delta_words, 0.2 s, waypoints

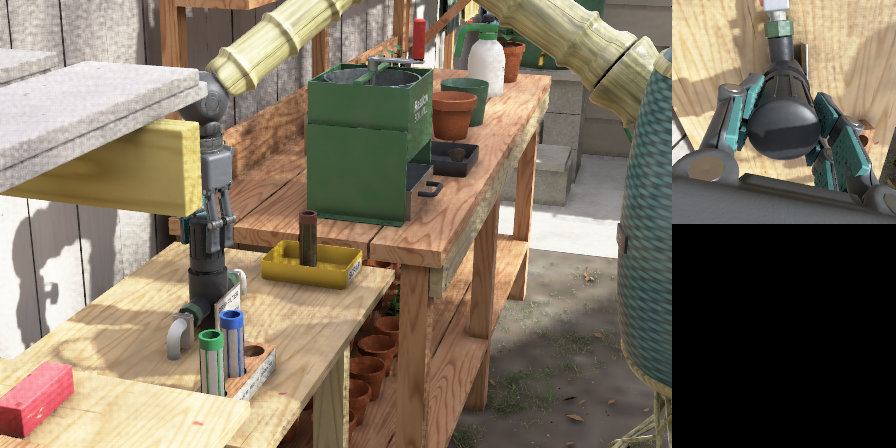R -212 569 1534, 0 100 -1, 76 0 -65, 50. Camera 731, 0 34 94, 100 -1 0

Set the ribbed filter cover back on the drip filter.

R down 3 cw 26 tipright 1 close 10
